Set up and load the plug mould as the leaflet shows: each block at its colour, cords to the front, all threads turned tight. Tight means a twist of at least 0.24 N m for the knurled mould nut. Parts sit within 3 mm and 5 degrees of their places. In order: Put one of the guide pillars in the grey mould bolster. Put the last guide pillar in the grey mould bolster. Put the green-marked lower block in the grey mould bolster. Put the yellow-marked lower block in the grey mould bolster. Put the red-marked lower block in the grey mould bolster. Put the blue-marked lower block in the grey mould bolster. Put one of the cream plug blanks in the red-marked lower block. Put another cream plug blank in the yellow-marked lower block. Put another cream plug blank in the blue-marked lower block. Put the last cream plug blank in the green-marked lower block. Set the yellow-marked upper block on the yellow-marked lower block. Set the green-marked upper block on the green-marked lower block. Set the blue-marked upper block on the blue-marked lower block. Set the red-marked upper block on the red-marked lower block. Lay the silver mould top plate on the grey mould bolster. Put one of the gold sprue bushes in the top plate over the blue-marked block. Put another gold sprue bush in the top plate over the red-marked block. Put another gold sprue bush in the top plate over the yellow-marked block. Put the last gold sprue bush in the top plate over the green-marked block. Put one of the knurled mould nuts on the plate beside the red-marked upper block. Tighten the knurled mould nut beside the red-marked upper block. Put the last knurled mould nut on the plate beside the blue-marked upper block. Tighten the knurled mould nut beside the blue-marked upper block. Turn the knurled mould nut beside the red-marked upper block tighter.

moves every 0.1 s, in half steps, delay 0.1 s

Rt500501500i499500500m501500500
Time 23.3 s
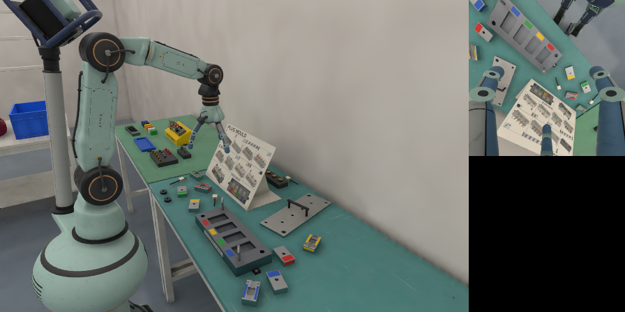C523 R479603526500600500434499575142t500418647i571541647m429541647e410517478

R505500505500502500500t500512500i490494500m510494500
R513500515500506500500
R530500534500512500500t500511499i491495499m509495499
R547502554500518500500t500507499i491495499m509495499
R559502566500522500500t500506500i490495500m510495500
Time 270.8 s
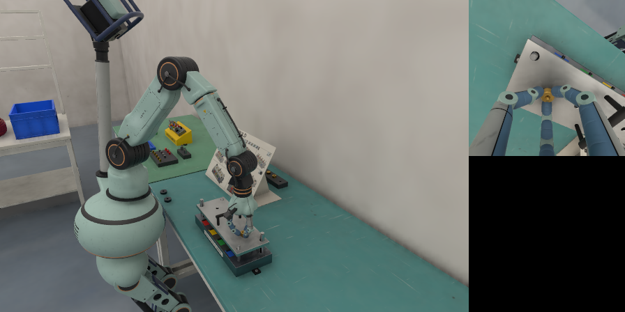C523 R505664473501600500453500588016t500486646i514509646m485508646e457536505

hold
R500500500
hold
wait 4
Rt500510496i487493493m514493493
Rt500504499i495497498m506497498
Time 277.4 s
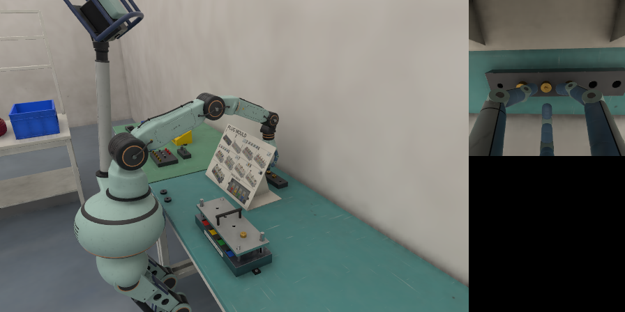C523 R541673623500600500503500600035t500474647i522513646m478513646e474581576

R502540500
R500526500
R500512500500500500500
hold
hold
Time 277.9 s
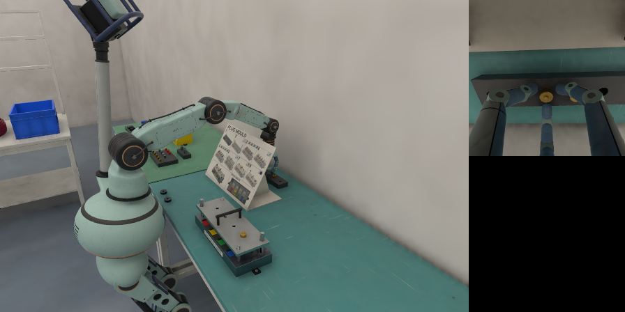C523 R542680623500600501503499600035t500474646i521513646m478513646e476585576

Rt500506500i496497500m504497500
Rt500511500i491494500m510494500
Rt500512500i490494500
Rt500502499i497498499m503498499
Rt500506497i492495496m509495495
Rt500510494i487492492m515491491
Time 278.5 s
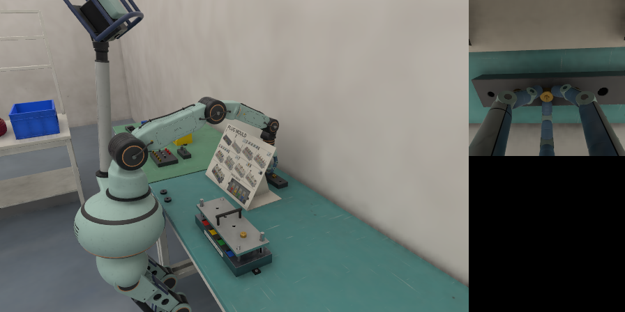C523 R542680623500600501503499600019t500483647i515509647m484509647e476585576

Rt500512494i486492492
Rm514491492
Rt500511495
Ri487494493
hold
R500500500
R500486500
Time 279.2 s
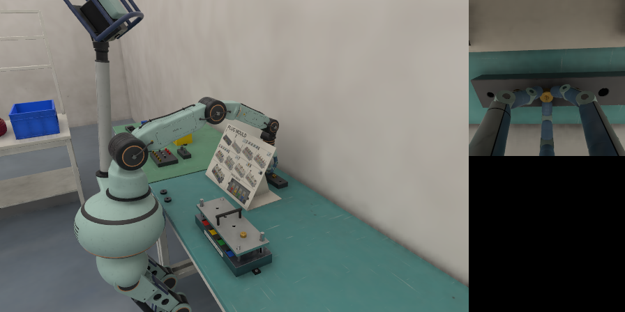C523 R542680623500600500503500600016t500484645i514508645m486509645e476585576

R500466500
R500432496
R502402490
R506384482
R507380476m513490492
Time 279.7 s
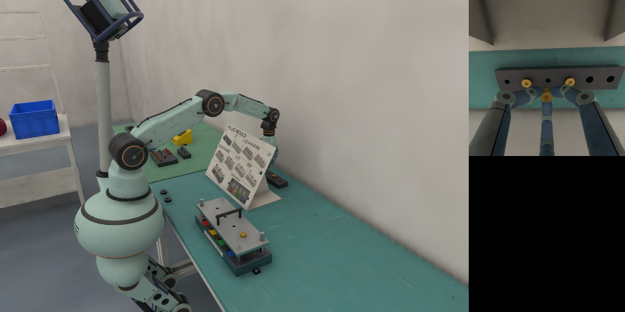C523 R542660621500600501503499600016t500484645i514508645m486509645e473573573

R503382468
R495382458
R482392440
R472404427
R466410419
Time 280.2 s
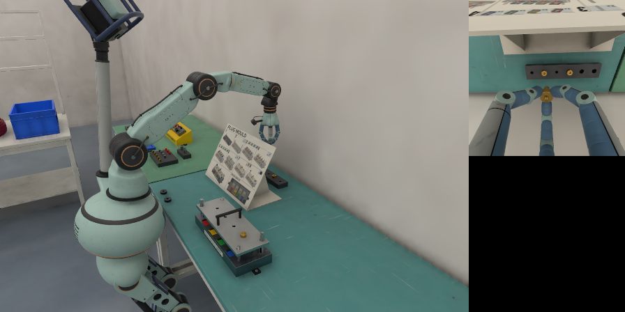C523 R540632609501600501503499600016t500484645i513508645m485508645e468557566

R464412415
R460420413
R456434411
R449472409498500502500
R441512408
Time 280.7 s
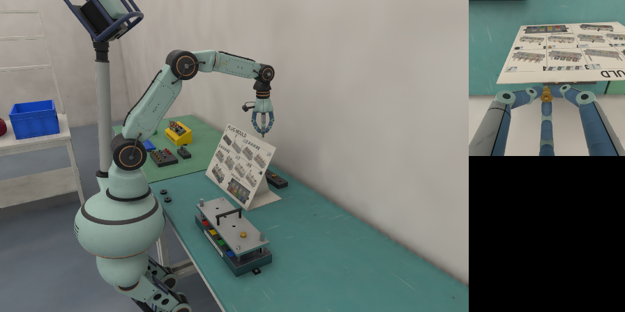C523 R530611586501600501503499600016t500484645i513508645m485508645e453535550

R435542408
R433554408
R433558410
R434560412
R436560412
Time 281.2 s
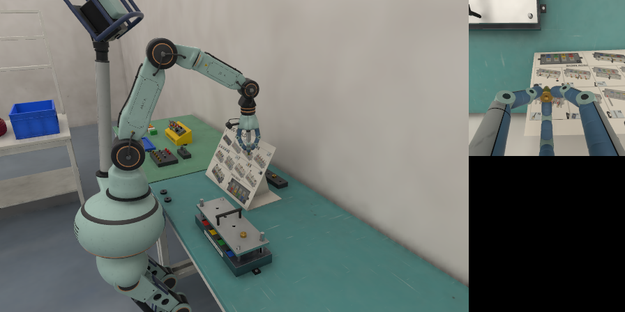C523 R512624560501600501503499600016t500484645i513508645m485508645e438523539

R436558412
R434558412
R434560412m513489492
R436558412
R436560414498498502500
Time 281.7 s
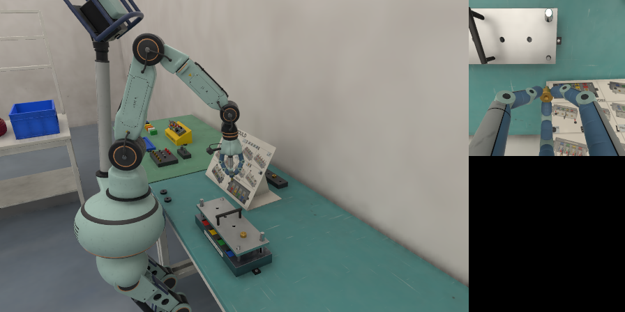C523 R494641536500600501504499600016t500484645i513508645m485508645e430520533

R440562420
R450560431
R469550457
R488536482
R496520494
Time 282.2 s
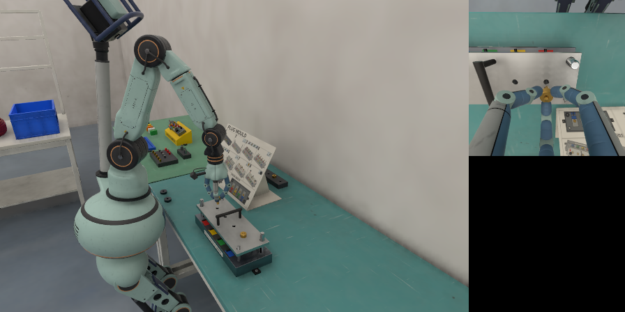C523 R481656518500600501503499600016t500484645i513508645m485508645e434521528

hold
hold
hold
hold
hold
R500502500500500502500
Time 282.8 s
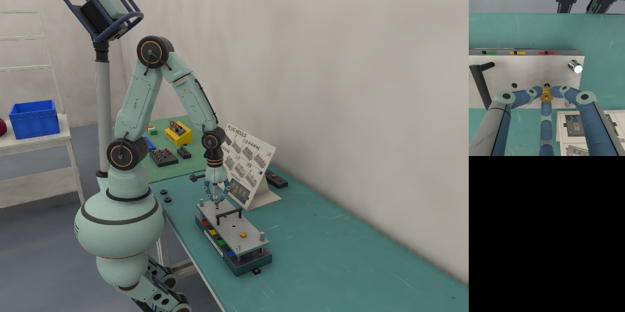C523 R481658518500600500503500600016t500484645i513508645m485508645e436522528

R500506500
R500508502
R500510502
R500510500
R500510500
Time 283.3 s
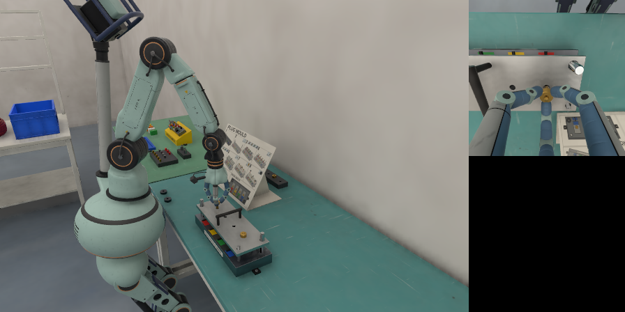C523 R481660518499600500503500600016t500484645i513508645m485508645e438523528

R500510500
R500510500i488493493m513491492
R500510500
R500510500
R500508500
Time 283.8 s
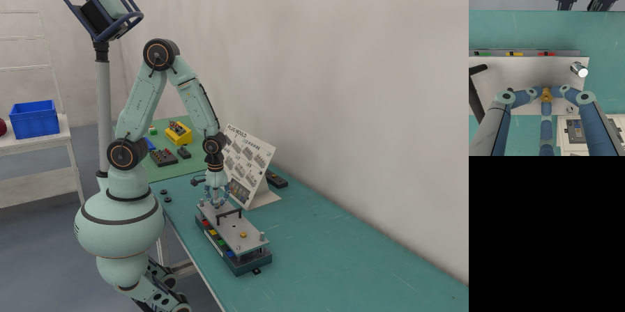C523 R481663518499600500503500600016t500484645i513507645m485508645e441524527

R500510500
R500510500
R500508500
R500500500
hold
hold
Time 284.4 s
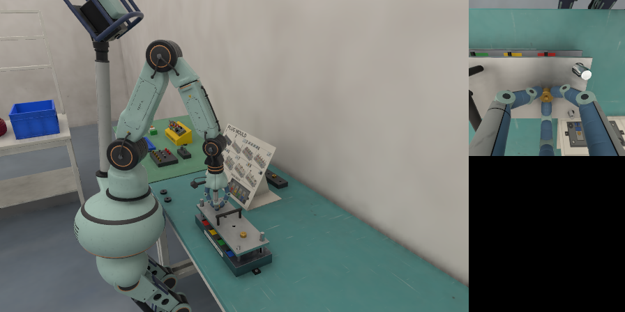C523 R481665518499600500503500600016t500484645i513507645m485508645e443525527

hold
hold
hold
Rt499510495i489493494m512491493
Rt500505498i494497497m506495497
Rt500499500i500501500m499500500
Rt500498500i502501500m498501500
Rt500496500i503502500m497502500
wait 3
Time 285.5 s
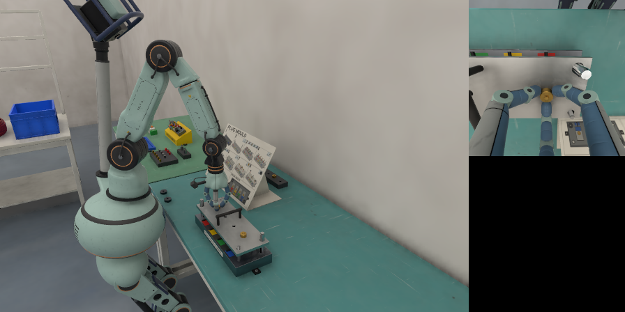C523 R481665518499600500503500600023t500480645i517509645m482509645e443525527

Rm499501500
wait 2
R500484500t500496500i503502500m497501500
R500468502t500495501i504502501m497502501
R504456508i504502501
R511450522i503502501
R525444549
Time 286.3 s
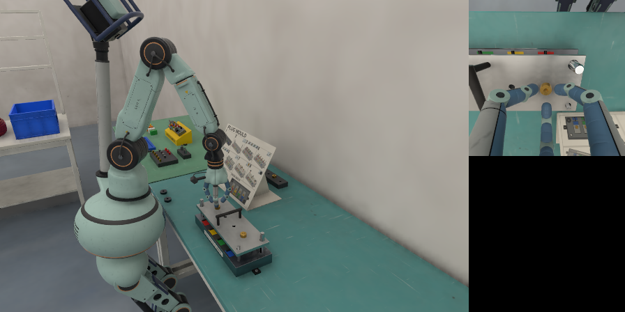C523 R481659519499600500503500600032t500475646i520511646m479512646e437522528

R538442577
R545444595m499501500
R547446601
R549446601
R549446601
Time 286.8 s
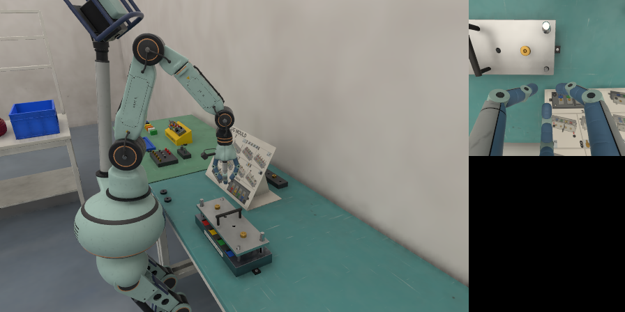C523 R491643540499600499503501600034t500475646i522512646m478512646e430520533

R549446603
R549446603
R549446603502502498500
R549446601
R549446603
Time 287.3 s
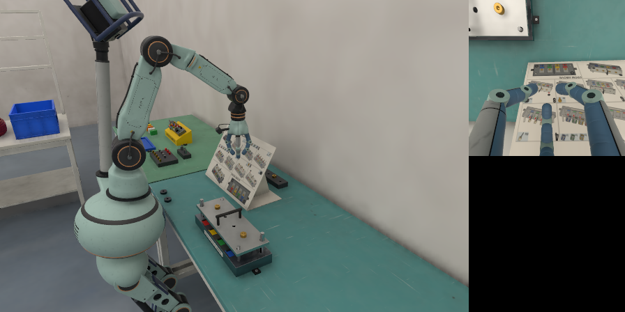C523 R504628568499600499503501600035t500475646i522512646m478513646e434522540

R551446603
R551452603
R551462605
R555492607
R557524602
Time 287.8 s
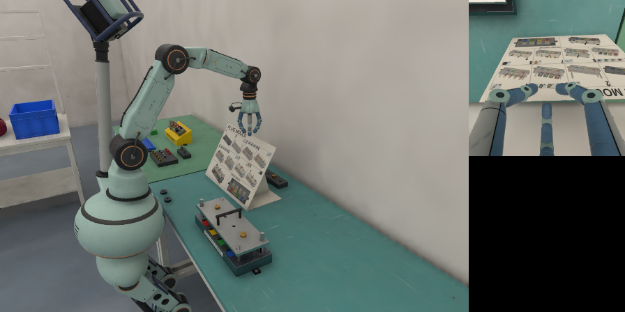C523 R518614596499600499503501600035t500475646i522512646m478513646e446531552

R553558591
R546584581
R544596573
R544598571
R542602567
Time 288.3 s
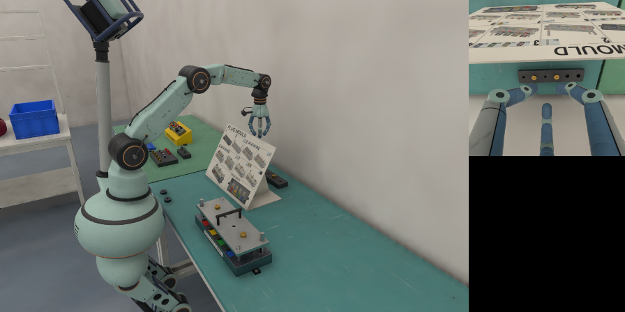C523 R531629621499600499503501600035t500475646i522513646m478513646e463554570

R534604559
R521594541
R511578524
R502550508
R498534500
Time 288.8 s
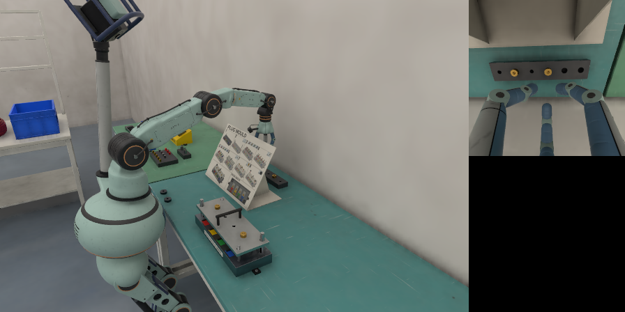C523 R538654634499600500503500600035t500475646i522513646m478513646e471581580

R494542498
R490558496
R492554498
R496542498
R498522498
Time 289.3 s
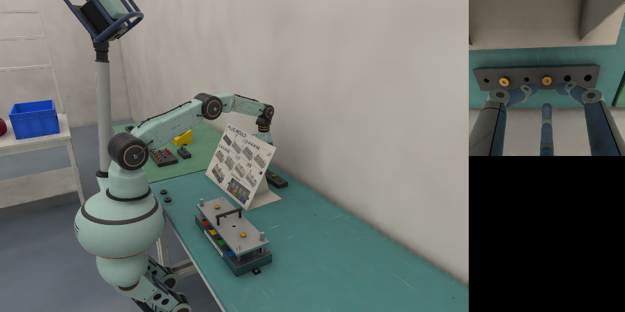C523 R536667634499600500503500600035t500475646i522513646m478513646e471582581

hold
R500500500
hold
hold
hold
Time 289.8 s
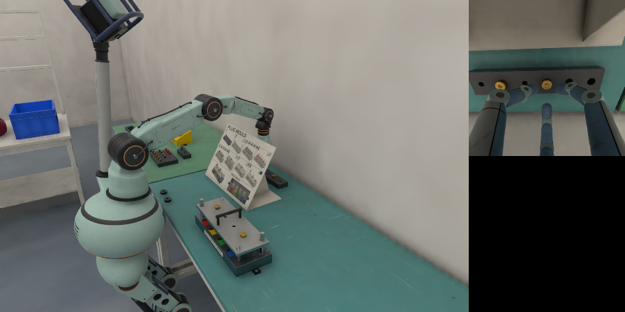C523 R536670634499600500503500600035t500475646i522513646m478513646e472583581

R500508500
R498520500
R498538500
R500548502
R500542500500500498500
R500526500
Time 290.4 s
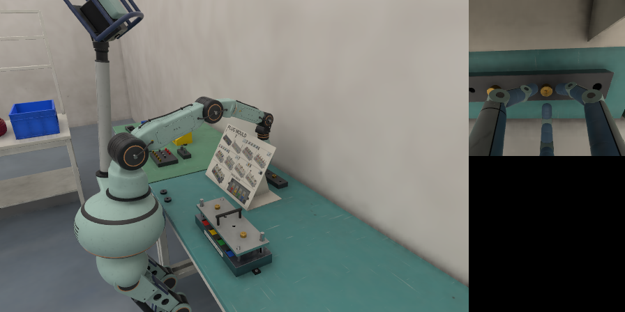C523 R536677634499600500503500600035t500475646i522513646m478513646e472587582

R498514500
hold
Rt500505500i496498500m504498500
Rt500511500i491495500m510494500
Rt500511500
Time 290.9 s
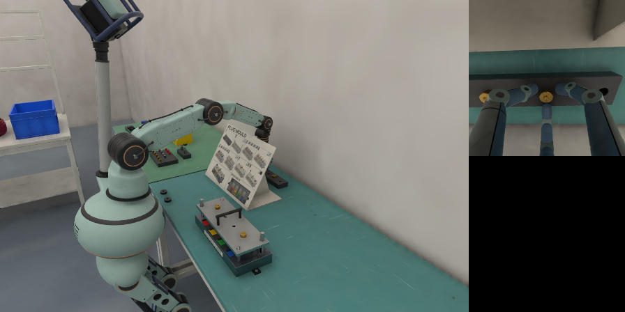C523 R535680634500600500503500600033t500475646i521512646m478512646e472588582

Rt500502499i498499499m503498499
Rt500504497i494496496m507496496
R500506500t500509495i488493493m513492492
Rt500511495i487493493m514492492
hold
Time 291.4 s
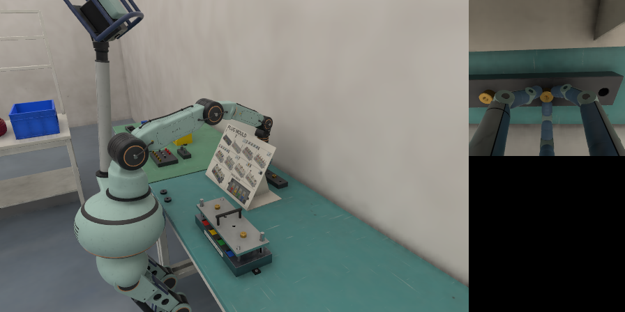C523 R536680634501600500503500600017t500483645i514508645m485509645e472588582

Rm512492493
hold
hold
R500486502
R500466500
R504438496
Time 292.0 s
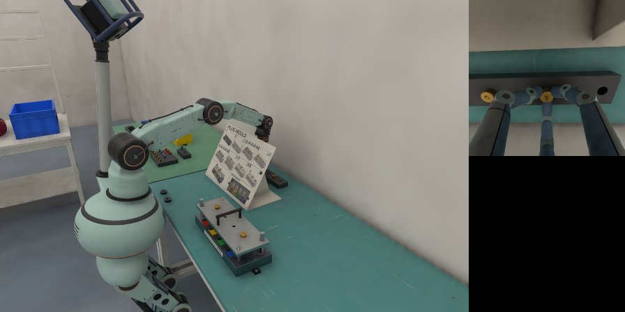C523 R536678634500600500503500600016t500484645i514508645m486509645e472587582

R508412488
R515396476500502500500
R523386461500504502500
R523388451500506502500
R518392443500508500500
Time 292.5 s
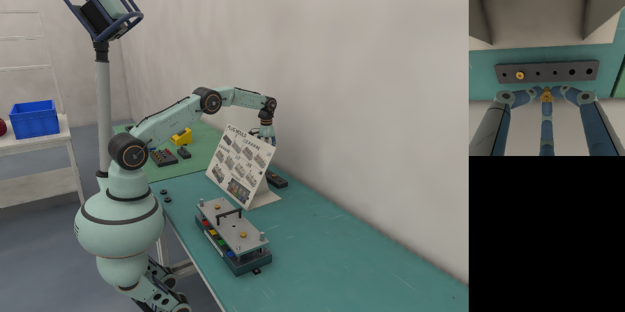C523 R540652628500600501505499600016t500484645i514508645m486509645e471575577

R506402426500510500500m511491493
R493412408500512502500
R485422398498514502500
R483426396498514500500
R483426396498514500500
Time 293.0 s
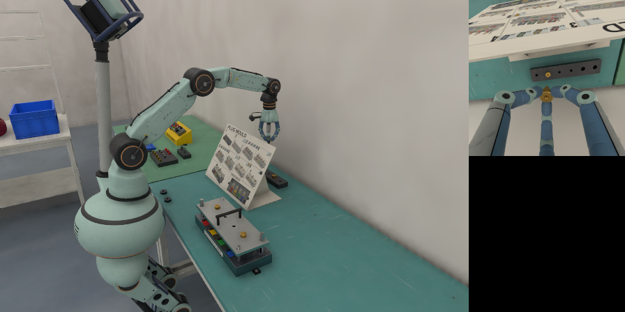C523 R539628605500600501516499599016t500484645i514508645m486508645e466553563

R481428396500514502500
R479436395500516502500
R473448391498516502500
R461486393498512502500
R449524397498510502500
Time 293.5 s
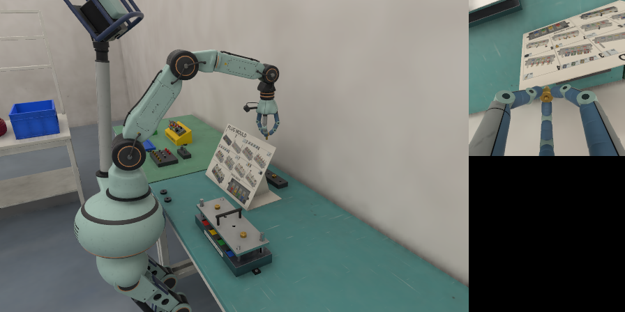C523 R533611576500600501530499595016t500484645i514508645m486508645e454534547

R443548402498510500500
R441556404498510500500
R441558406498510502500
R441560404498510502500
R441558406498508500500
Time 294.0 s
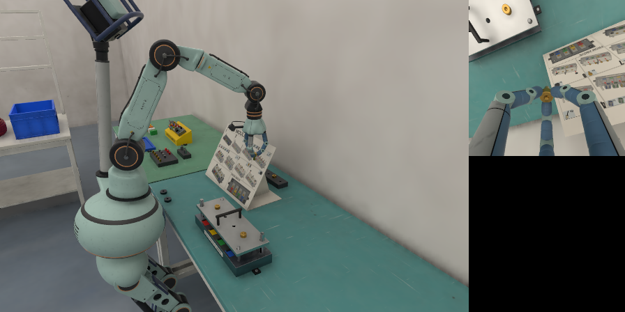C523 R516627546500600501540499592016t500484645i514508645m486508645e440524535

R441558406500508500500
R439560406500510500500
R439560406498510502500
R441558406498510502500
R441560406498510500500
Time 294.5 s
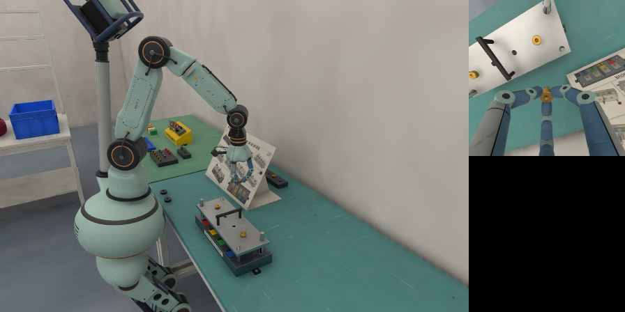C523 R501642522500600502547499588016t500484645i514508645m486508645e436522530

R446562411498508500500i489494494m511490493
R454560427498506502500
R473550453
R489536478498502500500
R496520494
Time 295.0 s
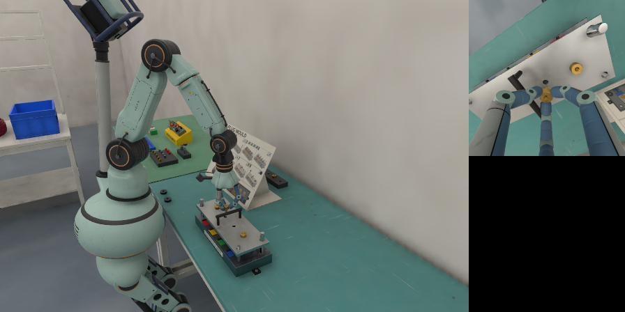C523 R490657503499600501552499586016t500483645i513508645m485507645e441524522

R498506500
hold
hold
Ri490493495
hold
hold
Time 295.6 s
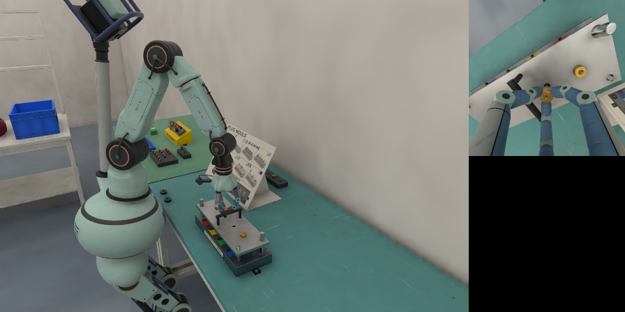C523 R489659503500600501552500585016t500483645i514507645m485507645e443525521

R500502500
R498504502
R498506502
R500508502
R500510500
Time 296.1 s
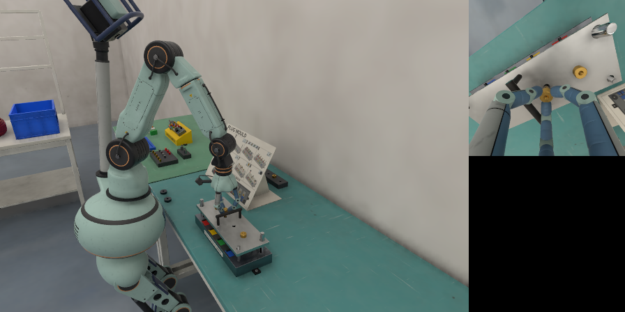C523 R489659503500600501552500585016t500483645i514507645m485507645e443525521

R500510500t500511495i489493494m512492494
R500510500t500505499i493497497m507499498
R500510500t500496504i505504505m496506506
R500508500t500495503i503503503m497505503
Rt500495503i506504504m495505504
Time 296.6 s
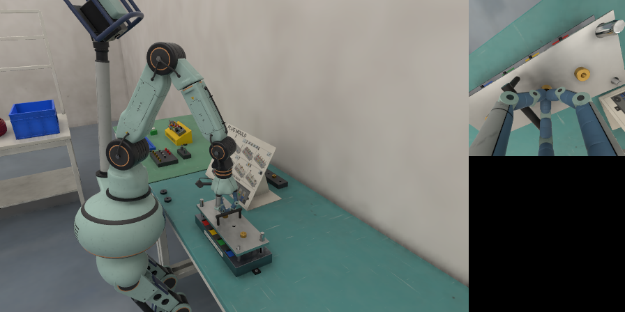C523 R489662503500600501552500585000t500491643i507503643m493502642e446526521

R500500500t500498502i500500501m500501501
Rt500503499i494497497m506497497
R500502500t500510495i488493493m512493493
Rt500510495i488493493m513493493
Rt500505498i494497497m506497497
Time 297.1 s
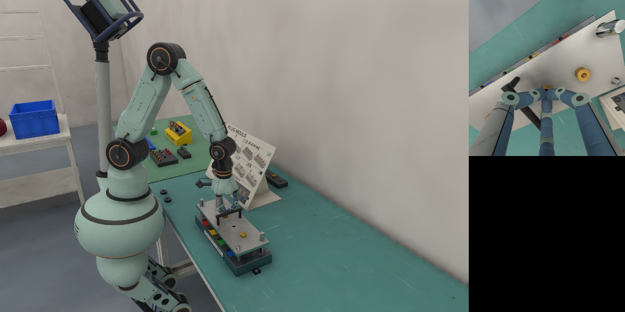C523 R489662503500600501552500585000t500490644i506503643m494503643e446526521

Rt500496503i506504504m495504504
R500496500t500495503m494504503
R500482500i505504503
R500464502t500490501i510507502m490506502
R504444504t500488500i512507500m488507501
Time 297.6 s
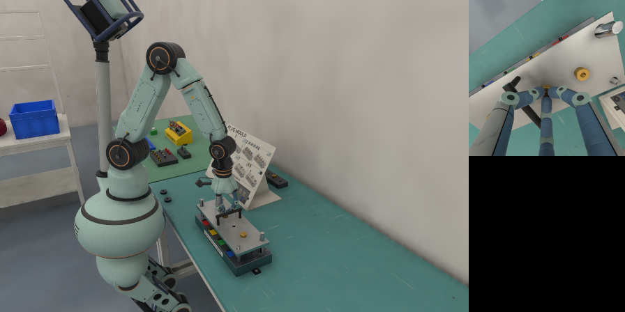C523 R489661503500600501552500585009t500487647i511505646m489506646e444526521

R510436516500496500500i510506500
R527442543500490500500m494504500
R542450569500486500500
R554450585500484500500
R559448592500482500500
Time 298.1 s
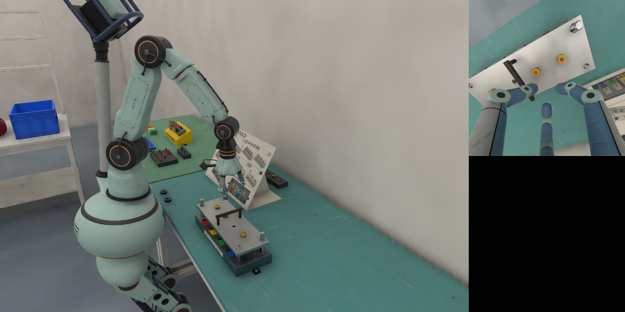C523 R495645512500600500546500589034t500475647i522512647m478512647e435521527

R561446596502480500500
R561444598502480500500
R561444598502480500500
R561446594502482500500
R561446594502482500500
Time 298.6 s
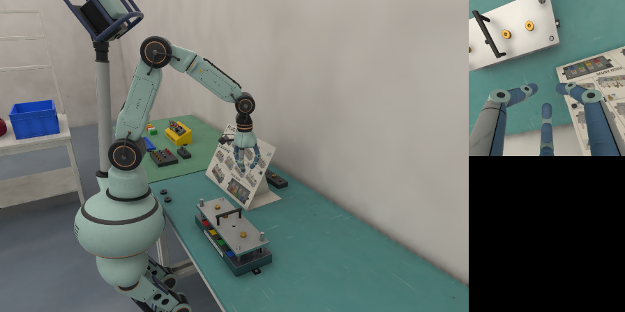C523 R511630538500600500530500596035t500475647i522513647m478513647e437522533

R561448594502482500500
R559452592502482500500
R561462590502484500500
R567484592502488498500
R571502590502492498500
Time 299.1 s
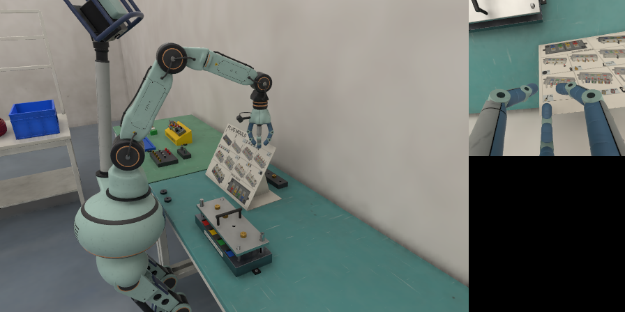C523 R527616564499600500513500599035t500475647i522513647m478513647e447529541

R566512584500494500500
R558524580
R542548575502498498500
R532572575
R528584577
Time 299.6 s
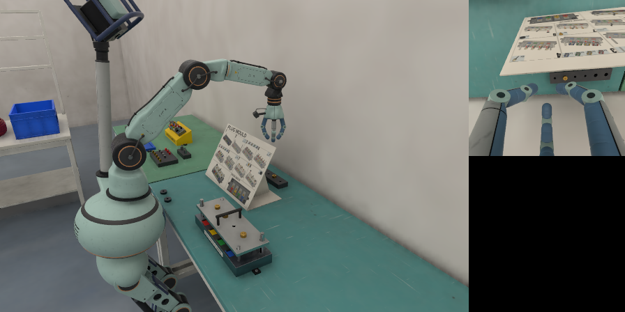C523 R543621587499600499508501600035t500475647i522513647m478513647e464546553

R530590579
R530592581
R524588573
R511584550502498498500
R499582526502496498500
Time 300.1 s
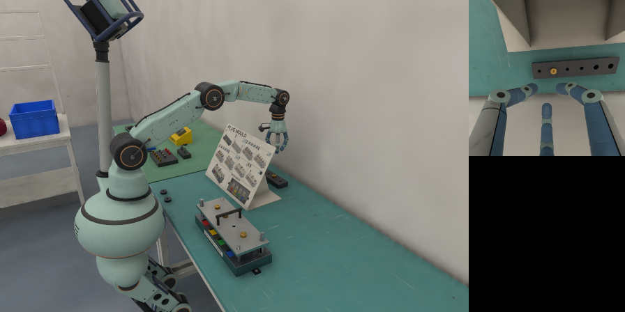C523 R550645609499600499508501600035t500475647i522513647m478513647e475570567

R488590510502492498500
R484594504500492500500
R490572502500496500500
R496544500
R500516498
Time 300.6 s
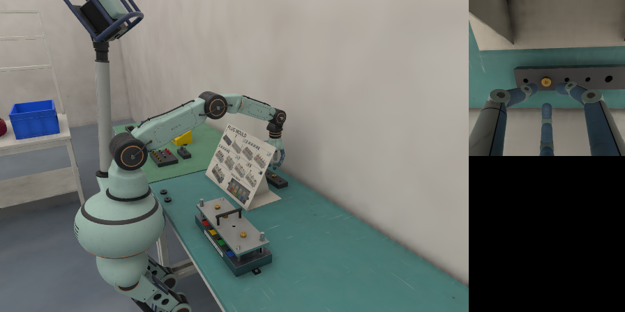C523 R548668613500600500503500600035t500475647i522513647m478513647e477578570

hold
R500500500
hold
hold
R500510498
R500522498
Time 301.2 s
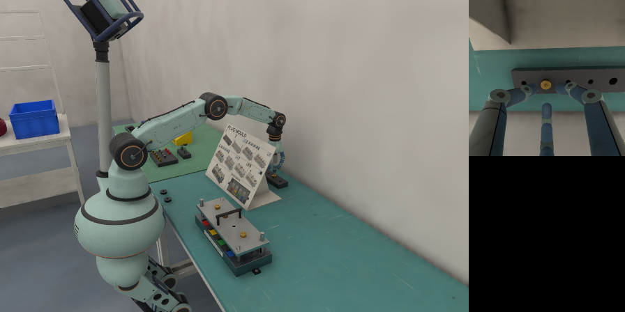C523 R548670613500600500503500600035t500475647i522513647m478513647e477579570

R500538498
R502546500
R502538500
R500526500
R500512500
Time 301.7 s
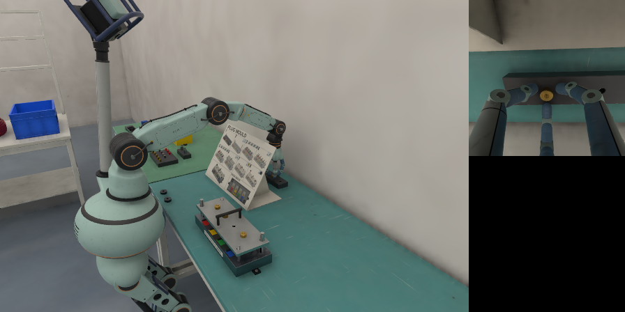C523 R548680612500600500503500600035t500475647i522513647m478513647e479584571

hold
hold
Rt500512500i490494500m510494500
hold
Rt500507500i494497500m506497500
Rt500505497i493496496m507496496
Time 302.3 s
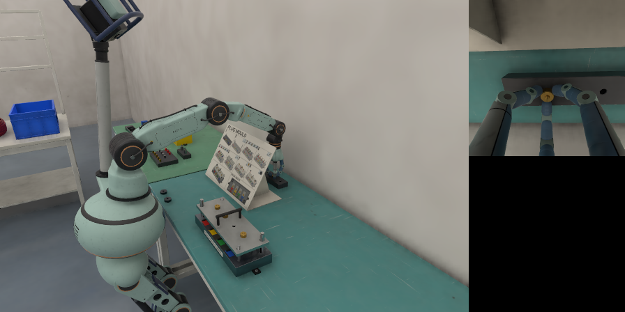C523 R548680612500600500503500600019t500484647i516509647m484509647e479585571

R500508500500500500500t500509495i488494493m513493493
Rt500512493i484491490m516491490
Ri485492492
Rm515491492
R498504500t500510495
